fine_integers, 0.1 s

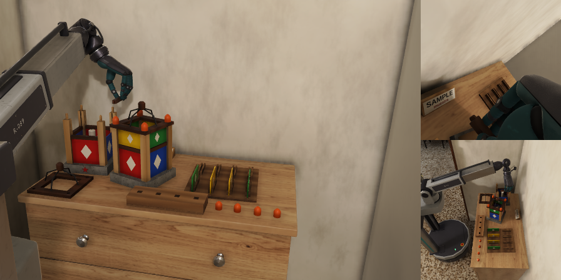R 763 -183 1196, -8 0 -100, 9 -100 0, 7, tips 15 36 122, 20 60 122, 4 56 124, -12 52 119, -28 54 107. Base. Camera -541 -407 1492, 94 -6 -33, -5 -100 3
76335,-18278,119556,-31353,-1494,1260,695,1535,3575,12207,2046,5967,12218,358,5572,12361,-1205,5240,11923,-2753,5393,10696,0,0,0

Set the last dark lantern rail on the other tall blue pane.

75874,-14707,117858,-31367,-1009,1248,0,1488,5189,11596,2028,5263,12022,448,4894,12066,-1180,5070,11858,-2747,5426,10686,2,18,-1
